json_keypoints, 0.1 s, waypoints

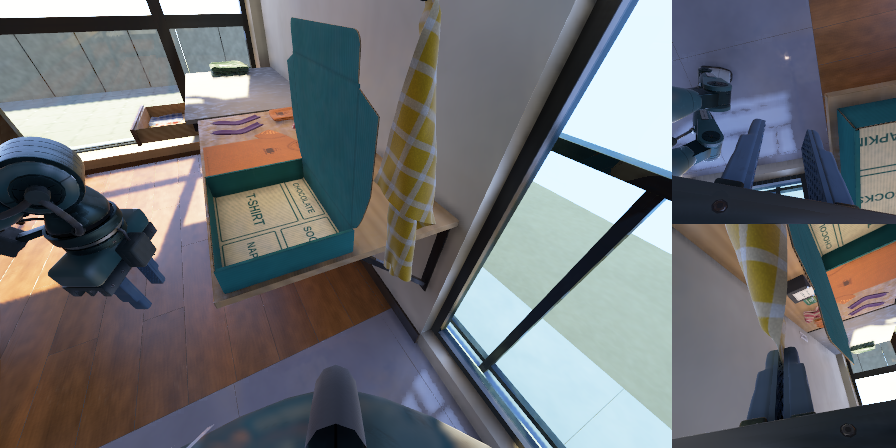R 508 -109 1351, 74 7 -67, -10 100 0, 2. L 346 292 998, 5 0 -100, 100 0 5, 34. Base. Head 0 41. Camera 113 0 1339, 75 0 -66, 0 -100 0
{"right": {"points": [419.3, -118.0, 1431.1, 509.5, -120.3, 1351.2, 507.3, -98.0, 1351.1]}, "left": {"points": [340.7, 292.2, 1118.2, 373.4, 292.2, 999.7, 319.6, 292.1, 997.1]}, "base": [0.0, 0.0, 0.000], "head": [-0.001, 0.722]}

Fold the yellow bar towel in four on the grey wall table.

{"right": {"points": [420.8, -118.0, 1431.9, 509.9, -120.4, 1350.7, 507.5, -97.4, 1350.7]}, "left": {"points": [339.8, 292.5, 1117.5, 373.4, 291.9, 999.2, 319.6, 291.7, 996.2]}, "base": [-22.0, 66.0, 0.024], "head": [-0.001, 0.735]}
